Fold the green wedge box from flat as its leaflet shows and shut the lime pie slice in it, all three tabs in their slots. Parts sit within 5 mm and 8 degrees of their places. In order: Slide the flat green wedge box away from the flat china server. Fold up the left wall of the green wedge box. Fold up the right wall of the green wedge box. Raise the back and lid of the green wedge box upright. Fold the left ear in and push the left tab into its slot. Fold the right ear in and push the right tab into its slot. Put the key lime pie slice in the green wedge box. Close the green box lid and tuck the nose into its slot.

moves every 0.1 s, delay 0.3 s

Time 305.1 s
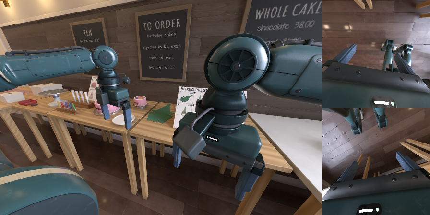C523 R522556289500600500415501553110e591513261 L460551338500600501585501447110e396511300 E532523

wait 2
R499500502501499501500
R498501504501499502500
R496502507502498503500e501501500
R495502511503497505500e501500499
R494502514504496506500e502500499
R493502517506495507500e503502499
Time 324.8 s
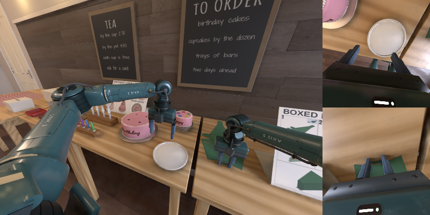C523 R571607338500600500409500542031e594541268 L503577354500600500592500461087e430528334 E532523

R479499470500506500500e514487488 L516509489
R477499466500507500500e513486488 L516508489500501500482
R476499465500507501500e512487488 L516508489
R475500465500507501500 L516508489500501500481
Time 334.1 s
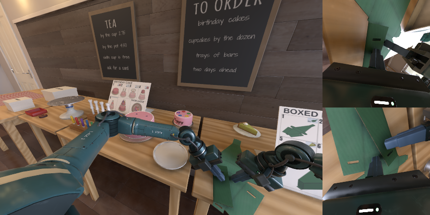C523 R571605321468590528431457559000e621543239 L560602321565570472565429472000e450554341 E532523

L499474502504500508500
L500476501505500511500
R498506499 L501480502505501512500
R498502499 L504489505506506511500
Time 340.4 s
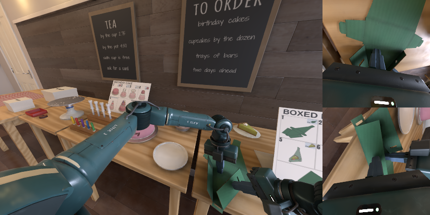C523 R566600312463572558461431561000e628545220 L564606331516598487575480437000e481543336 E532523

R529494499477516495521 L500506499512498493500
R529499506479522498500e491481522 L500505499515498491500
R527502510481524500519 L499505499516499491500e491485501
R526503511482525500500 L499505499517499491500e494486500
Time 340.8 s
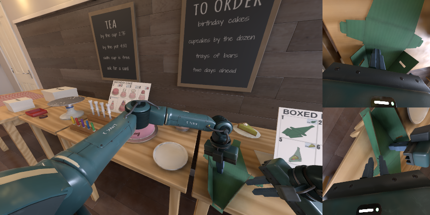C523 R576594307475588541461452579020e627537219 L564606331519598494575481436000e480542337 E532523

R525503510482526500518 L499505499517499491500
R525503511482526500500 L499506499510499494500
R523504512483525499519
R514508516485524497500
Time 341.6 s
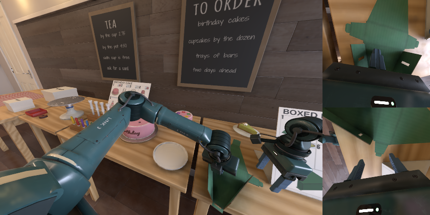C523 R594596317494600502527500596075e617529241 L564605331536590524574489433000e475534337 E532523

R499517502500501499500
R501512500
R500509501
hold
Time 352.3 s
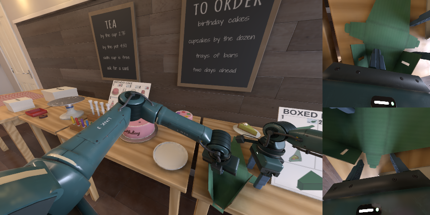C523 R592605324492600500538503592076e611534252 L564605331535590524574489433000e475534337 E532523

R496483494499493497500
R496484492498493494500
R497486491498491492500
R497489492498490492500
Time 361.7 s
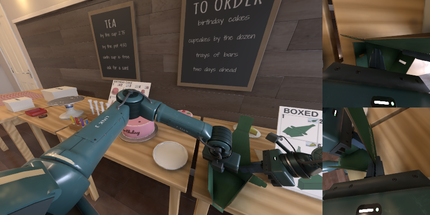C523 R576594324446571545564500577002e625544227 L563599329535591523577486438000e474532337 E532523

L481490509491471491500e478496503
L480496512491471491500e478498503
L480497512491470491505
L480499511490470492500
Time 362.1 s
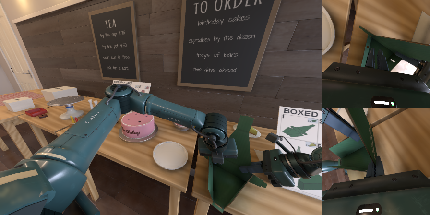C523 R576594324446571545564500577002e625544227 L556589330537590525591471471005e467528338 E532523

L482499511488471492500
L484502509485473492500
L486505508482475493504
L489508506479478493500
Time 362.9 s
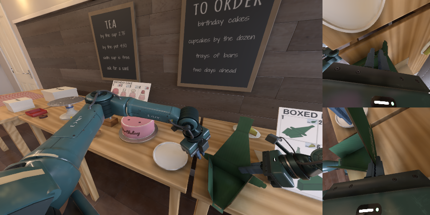C523 R576595324446571545564500577002e625545227 L542591338538591516573460556012e449534340 E532523

L494508505476481493500
L494508505476481493500
Re500500500 L495507504478483494500e484511496
L496505503487489496500
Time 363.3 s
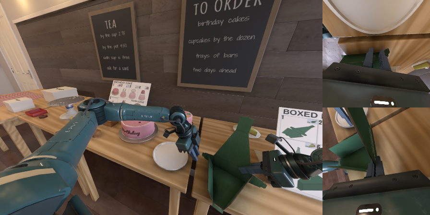C523 R576595324446571545564500577002e625545227 L539594340546589494549480585018e440542339 E532523

hold
L500500499499500500500
hold
hold
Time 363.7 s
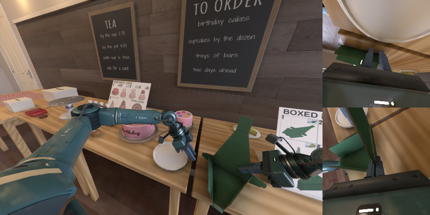C523 R576595324446571545564500577002e626545227 L538597342555582483530499595018e434546338 E532523

hold
L512504513501504500500
L524508525501508500500
R501501501 L528510523500509500500
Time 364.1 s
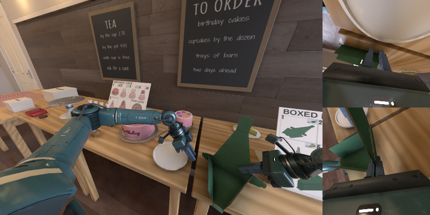C523 R576595324446571545564500577002e625545227 L538597341555582482530500595018e434547338 E532523

L524507513500509500500
L518505502
L513502495
L507501492500494500500
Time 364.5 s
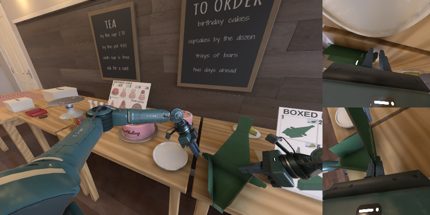C523 R576595324446571545564500577002e625545227 L546600349553582477540500592018e444549340 E532523

L504500494500487500488
L501500495501480500500
L500500497501474500500
L499500497501469500500
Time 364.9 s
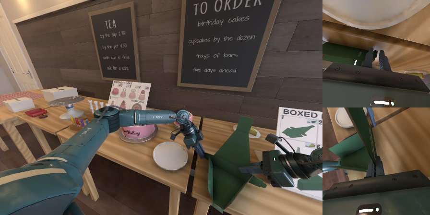C523 R576595324446571545564500577002e625545227 L551601347553582478538500592018e450550341 E532523

L500500498500466500500
L501500497500465499500e503493500
L501500498501464499500
R499500500500499500500 L502500498501463500500
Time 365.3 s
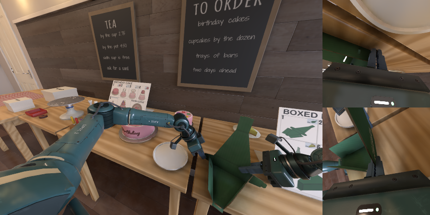C523 R577595324446571546564500576002e626545227 L551600346557582500501499600004e446545340 E532523

L503499499500463500500
L503499499500464499500
L503499499501468499500
L503499499501479499500
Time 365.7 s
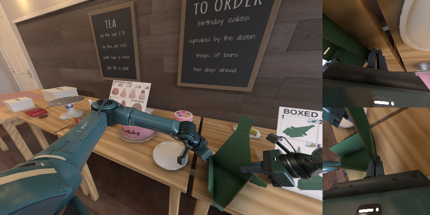C523 R577595324446571546565500576002e626545227 L551600344550582528452499588006e450542341 E532523

L503499498500492499511
hold
hold
hold
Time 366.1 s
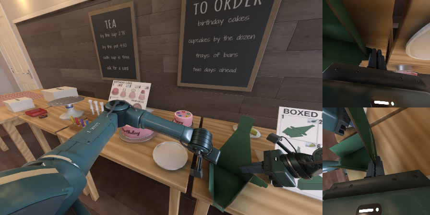C523 R577595324446571546565500576002e625544227 L552600344536582545423500563003e460543341 E532523

L499501500500502501500
L495501501500517501500
L490502501499535501494e457497501
Re501501499 L488502503499541500500e457492498
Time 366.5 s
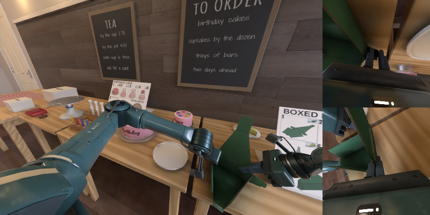C523 R577595324446571545564500577001e625545227 L552600344537582544423500564014e461543341 E532523

L491501504499538500500
L494501506499535500500
L496499507499535500494
L499500507500535500500
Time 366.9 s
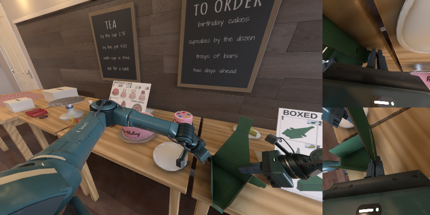C523 R576595324446571545564500577002e626545227 L549601345552582524459499591006e449542341 E532523

L502500507500534500500e505519502
L504499505499535500500e514529502
L504500501499538500500e523527502
L505500498499536499500e527519501
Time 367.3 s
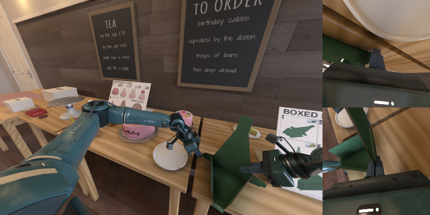C523 R576595324445571545564500577002e625545227 L547600348557582497507499600000e442544340 E532523

L505499495500520499500e516507500
L504500493501503500500
L503500493501494500500
L503501493500491500500
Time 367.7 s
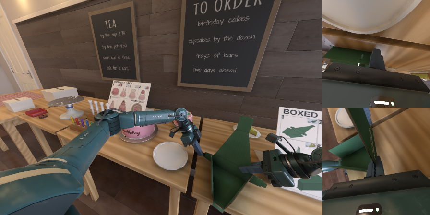C523 R577595324446571545564500577001e625545227 L549600349549582469553500585000e450554340 E532523

L505500494500490500500
L506500496501491500500
L508500499501493500500
L510500501500495500500
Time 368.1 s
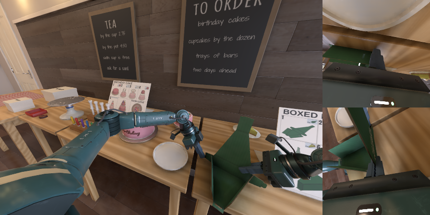C523 R577595324446571545564500577001e626545227 L550601346551582474546500589000e450554340 E532523

L513500502
L513500502
L511500499
L508500497
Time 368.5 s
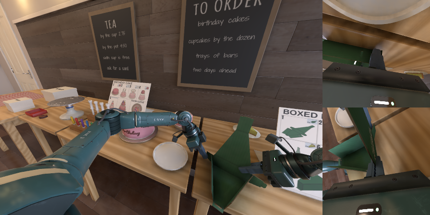C523 R577595324446571545564500577001e625545227 L554601345553582479537500593000e451553341 E532523

L504500496
L499500498
L491500500
L484500502500501499500
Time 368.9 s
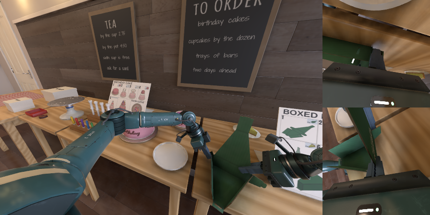C523 R576595324446571545564500577002e625545227 L558601345553582479537500593000e455553341 E532523

L481500505500504499500
L483500508500508500510
L490500509499511500500
L496500509499511500529
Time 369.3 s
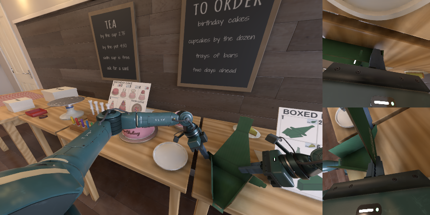C523 R576595324445571545564500577001e625545227 L554601345553582479538499592000e452553341 E532523

L502500506500510500500
L506500502500508501523
L508500497500505501500
L508500495
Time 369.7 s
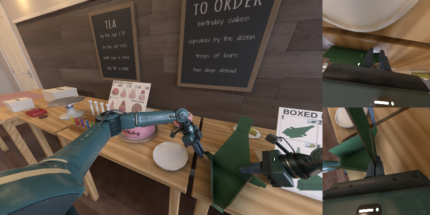C523 R576595324445571545564500577001e625545227 L550600349550582471551500586023e451554340 E532523

L504500497501501500500
hold
L500500500
hold
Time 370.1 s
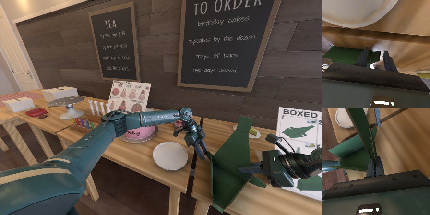C523 R576595324445571545564500577001e625545227 L553601348547582468556500583042e456555340 E532523

hold
L500501491500492500500
L500501481500483500500
L499500479500474500500e476489500
L499500481500468500500e480483500
L499500485500470500500
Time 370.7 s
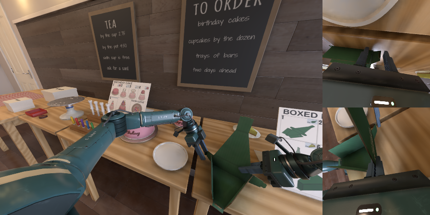C523 R576595324445571545564500577002e625545227 L553601346548582470554500584042e455554340 E532523

L500500487500477499500
L500499491
L500500492500499500494
L499500495499510500500
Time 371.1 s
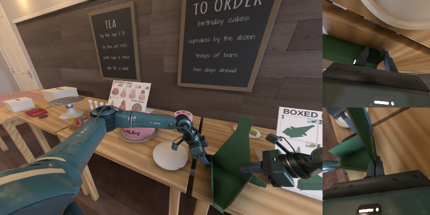C523 R576595324445571545564500577002e625545227 L553600338556582491516499599042e447549341 E532523

L499500497499518500490
L498500501499521500500
L499500502500521500500
L500500502500514500500
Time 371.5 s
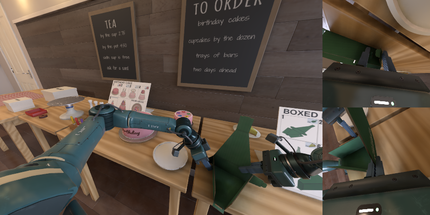C523 R576595324445571545564500577002e625545227 L552600335557582494512499599036e447548341 E532523

L500500501500506500500
hold
hold
hold
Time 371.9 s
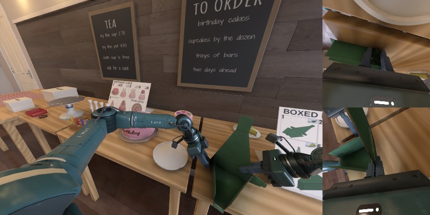C523 R576595324445571545564500577002e625545227 L552600336553582479538499593027e448551340 E532523

hold
L501501501500502500492
L502501502
L503501500499496500500
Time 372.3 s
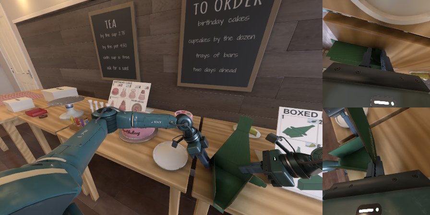C523 R576595324445571545564500577002e625545227 L552600336553582478539499592027e448551341 E532523

L504501498500490500500
L503500498500488500500
L503500499500490500500
L503500500500493500500
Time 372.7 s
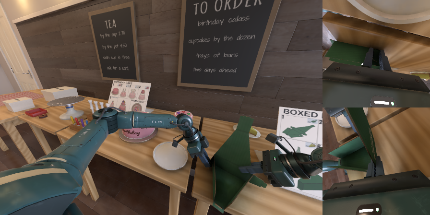C523 R576595324445571545564500577002e625545227 L553600336553582478538500593019e449551341 E532523

L502500500500496500500
L502500499500499500500
L501500499500502500500
L501500499500506500500
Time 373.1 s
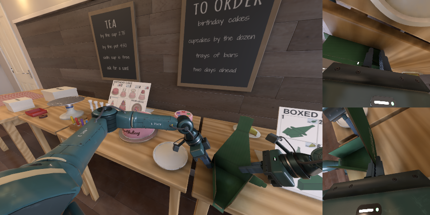C523 R577595324445571545564500577002e625545227 L554601336556582486524500597019e449550341 E532523

L501500499500509500500
L502500499500511500500
L502500499500512500500
L502499499500509500500
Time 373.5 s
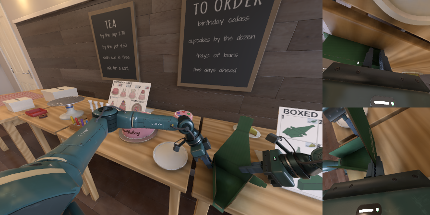C523 R577595324446571545564500577002e625545227 L554601336555582485527500596019e449550341 E532523

hold
L501500499
hold
L501500499499500499500
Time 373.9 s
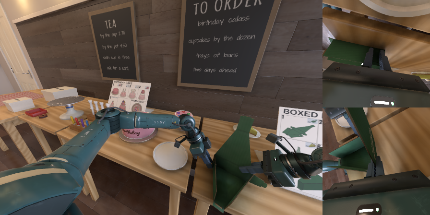C523 R577595324446571545564500577002e625545227 L555601336552582477540500591019e452551341 E532523

hold
hold
R498501500500500500512 L499497500
R499499499 L497493502e496495500
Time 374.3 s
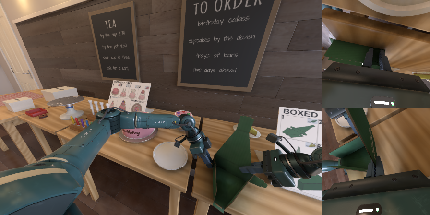C523 R577595324446571545564500577002e626545227 L555601335552582476541500591019e452551341 E532523

R506492495 L492488509499502498500e493494500
R513484490 L490483516498505496500
R517480486500500499500 L495478517497508494500
R519481483499500498500 L503474514496511493497
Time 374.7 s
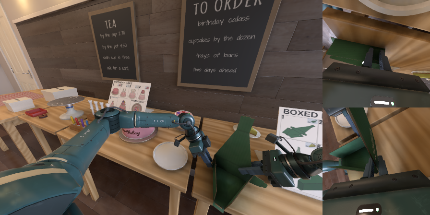C523 R577595324446571545564500577014e625545227 L554599336553582476541500591019e451551341 E532523

R521486479496504497500 L511474509495514493500
R521492475494509495500 L517478504495514494500
R517500474494512494500 L520493495497510495500
R512508475495514495504 L520508489499505497500
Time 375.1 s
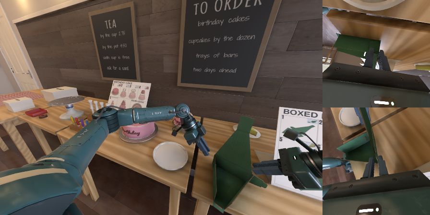C523 R584587318447572545565500576014e627542220 L553589343556576465553500585016e449551341 E532523

R505516475495515496500 L518516487
R499521475496516497500 L516517488
R493523477497514498500e500496483 L513516490
R491521481499511500500 L511515491
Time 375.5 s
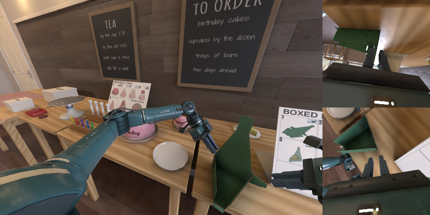C523 R590588307462579547578500563018e629538209 L561588340555571455563500577016e459553341 E532523

R493512489500506500500 L506509495
hold
L500500500
R500500500 L500500500500500500497
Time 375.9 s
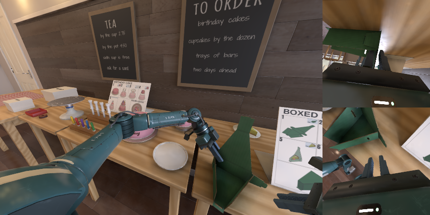C523 R588597298472582551588500548018e629537201 L566594336555571456563500578016e463556340 E532523

L500500500
L500500500500500500497
hold
L500500500500500500497
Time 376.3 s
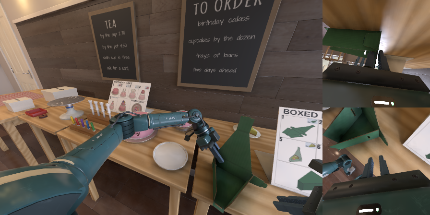C523 R587597298473582551588500547018e629537201 L566594336555571456563500578013e464556340 E532523

hold
L500500500500500500497
hold
hold
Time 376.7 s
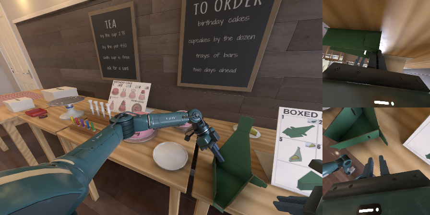C523 R587597298473582551588500547018e629537201 L566594336555571456563500578003e464556340 E532523

hold
hold
L500500500500500500508
hold
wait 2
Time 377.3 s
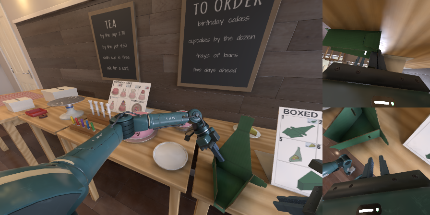C523 R587597298473582551588500547018e629537201 L566594336555571456563500578001e464556340 E532523

hold
R514505511500498500500
R526510521500496500500
R523511526499494500500
R510508524500492500500
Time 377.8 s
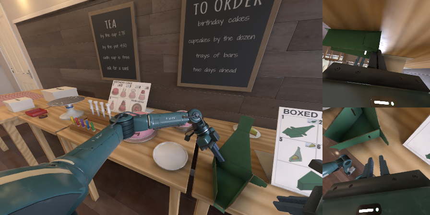C523 R588597298473582551588500548018e629537201 L566594336555571456563500578002e464556340 E532523

R498504518
R493502512
R491500506500506500500
R493500503500512500489
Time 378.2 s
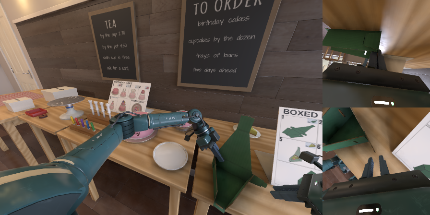C523 R595601308468582548583500556018e629540209 L566594336555571456563500578002e464556340 E532523

R494499501500520500500
R495500499500526500500
R495500499500530501500
R496500499500532501497e498499510
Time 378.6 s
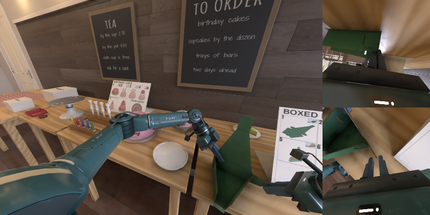C523 R592601311474582551589500546011e628539213 L566594336555571456563500578002e464556340 E532523

R497500501500534501500e498504516 L500500500
R497500501500536501505
R497500502500537501500
R497500502500536500500e490499536
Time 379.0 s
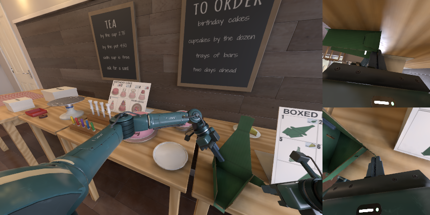C523 R590601310497582557600500505001e628535215 L566594336555571456563500578002e464556340 E532523

R497500502500535500500
R498500502500532501500
R498500501500522501500
R499500500500509500511
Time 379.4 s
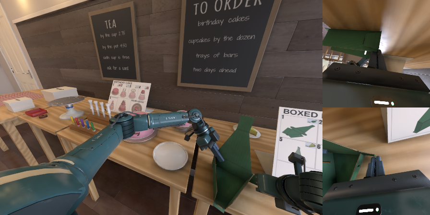C523 R589601310526582551589500455003e625537227 L566594336555571456563500578002e464556340 E532523

R500500500500502500500
hold
hold
R500501499500498500500
